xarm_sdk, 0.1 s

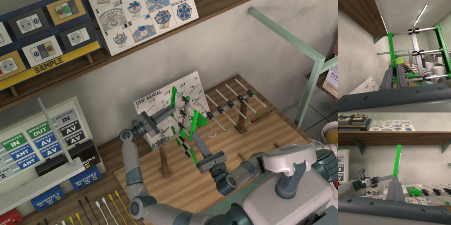R 528 48 373, 97 -4 25, 0 -99 -17, 0. L 725 45 377, 0 -98 18, -100 0 1, 12. Base. Camera -243 571 1666, 57 -30 -77, -53 -85 -6
right.set_servo_cartesian([527.7, 47.9, 373.0, -33.6, -72.2, -147.7])
right.set_gripper_position(0)
left.set_servo_cartesian([725.3, 45.3, 376.9, 4.3, -79.7, 85.5])
left.set_gripper_position(79)
base.move(0.0, 0.0, 0.0)

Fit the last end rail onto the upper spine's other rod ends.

right.set_servo_cartesian([530.8, 47.9, 373.9, -33.7, -72.2, -147.7])
left.set_servo_cartesian([721.8, 44.8, 376.8, 4.6, -79.6, 85.1])
left.set_gripper_position(2)
base.move(-0.1, 0.0, 0.0)
